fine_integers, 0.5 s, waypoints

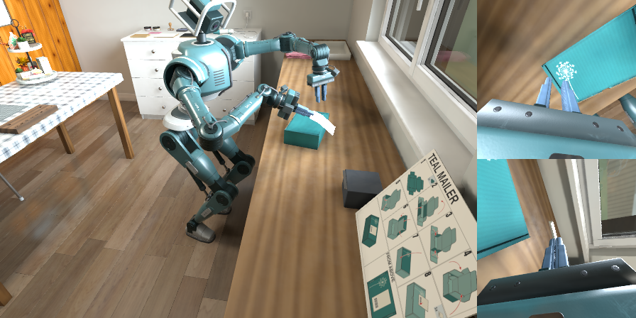R 553 -120 168, 92 16 -37, 37 0 93, 0. L 563 98 148, 14 0 -99, -74 -67 -10, 20. Base. Camera 705 -1235 694, -32 76 -56, 93 37 -4
55290,-11965,16844,14308,15926,11455,12,56266,9769,14808,-28101,12566,-1947,1953,0,0,0

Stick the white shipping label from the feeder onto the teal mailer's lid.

48470,-1115,14931,13766,14467,11753,27,56270,9774,14800,-28105,12569,-1952,1953,1,-5,1
